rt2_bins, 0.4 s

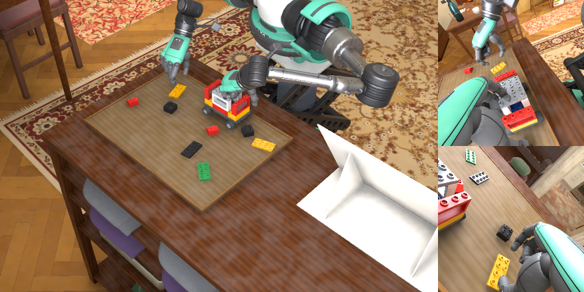R 476 -12 890, 1 0 -100, 89 46 1, 29, tips 15 16 118, 15 77 118, 6 43 73, -10 40 64, -21 39 58. L 407 226 944, -29 -7 -95, -25 97 1, 47, tips 15 -4 124, 15 -89 125, 6 -43 75, -10 -40 66, -21 -39 60. Base. Camera 1164 1216 1969, -40 -59 -70, -82 57 -1

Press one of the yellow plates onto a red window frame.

0 133 117 109 128 127 133 149 127 127 127 128 130 127 128 128 128 128 128 128 128 128 128 128 128 128 128 128 128 130 128 128 128 128 128 128 128 128 128 128 128 128 128 128 128 128 128 128
